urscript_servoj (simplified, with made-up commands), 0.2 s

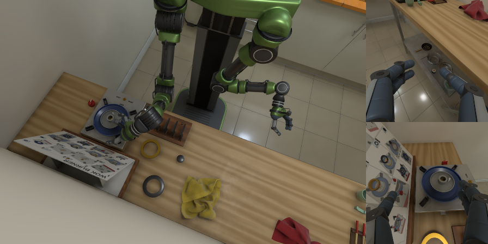R joints -11 29 109 -45 -95 149, 602 -305 210, -8 -76 -64, -100 4 7, 124, tips 0 -71 145, 12 70 146, -12 70 147. L joints 94 -26 137 65 -99 43, 240 517 41, 53 63 -57, 76 -65 0, 50, tips 0 34 145, 12 -33 147, -12 -33 147. Torso joints 546. Base. Camera 866 75 1190, -38 -9 -92, -33 94 4
right: servoj([-0.1887, 0.5128, 1.8947, -0.7924, -1.6614, 2.6085])
right: rq_move(5)
right: set_thumb([0.000, -0.071, 0.145])
right: set_index([0.012, 0.070, 0.146])
right: set_middle([-0.012, 0.070, 0.147])
left: servoj([1.6373, -0.4567, 2.3854, 1.1387, -1.7201, 0.7459])
left: rq_move(155)
left: set_thumb([0.000, 0.034, 0.145])
left: set_index([0.012, -0.033, 0.147])
left: set_middle([-0.012, -0.033, 0.147])
set_torso([0.546])
set_base([0.000, 0.000, 0.0000])

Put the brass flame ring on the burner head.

right: servoj([-0.2884, 0.4997, 1.9085, -0.7085, -1.6423, 2.6015])
right: set_thumb([0.000, -0.070, 0.146])
right: set_index([0.012, 0.071, 0.146])
left: servoj([1.6382, -0.4565, 2.3857, 1.1393, -1.7213, 0.7461])
left: rq_move(154)
left: set_index([0.012, -0.033, 0.146])
left: set_middle([-0.012, -0.033, 0.146])
set_base([0.000, 0.000, 0.0002])
